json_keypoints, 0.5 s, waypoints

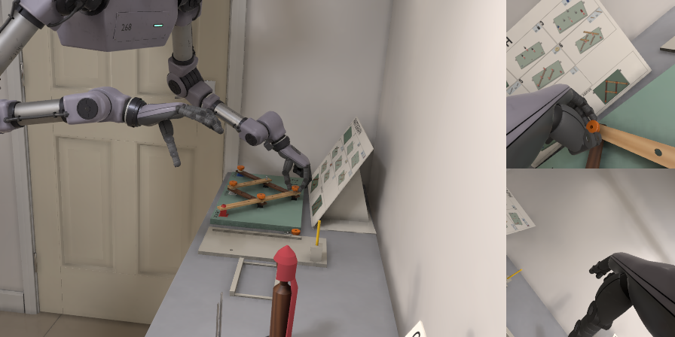R 351 -149 346, 70 8 -71, 60 48 64, 96, tips 15 -12 123, 26 105 124, 5 106 125, -16 106 122, -40 102 103. L 331 470 64, -1 0 -100, -94 -34 1, 19, tips 16 -30 124, 22 -64 126, 5 -63 125, -12 -43 55, -28 -40 51. Base. Camera 1007 -1144 690, -44 84 -31, 88 48 6
{"right": {"points": [266.5, -158.4, 430.8, 316.2, -176.8, 308.5, 385.3, -121.1, 383.1], "thumb": [15.0, -12.1, 123.1], "index": [25.9, 105.5, 124.4], "middle": [5.0, 106.4, 125.3], "ring": [-16.1, 106.2, 121.7], "little": [-39.7, 102.0, 103.2]}, "left": {"points": [331.7, 469.4, 183.7, 312.4, 463.1, 63.9, 348.8, 476.5, 63.6], "thumb": [15.5, -29.7, 124.3], "index": [21.9, -63.6, 125.7], "middle": [5.0, -63.4, 125.3], "ring": [-11.8, -42.6, 55.3], "little": [-27.8, -40.2, 50.6]}, "base": [0.0, 0.0, 0.000]}

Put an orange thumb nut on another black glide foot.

{"right": {"points": [266.5, -158.4, 430.8, 316.2, -177.0, 308.5, 385.3, -121.3, 383.2], "index": [25.9, 105.4, 124.4], "middle": [5.0, 106.3, 125.3], "ring": [-16.1, 106.2, 121.8]}, "left": {"points": [329.8, 469.8, 183.2, 319.2, 477.9, 63.4, 338.2, 463.4, 63.1], "thumb": [16.0, -41.8, 121.1], "index": [21.9, -57.6, 124.1], "middle": [5.0, -58.5, 123.8], "ring": [-11.5, -41.7, 55.9], "little": [-27.5, -40.0, 51.1]}, "base": [-0.1, -0.3, 0.000]}
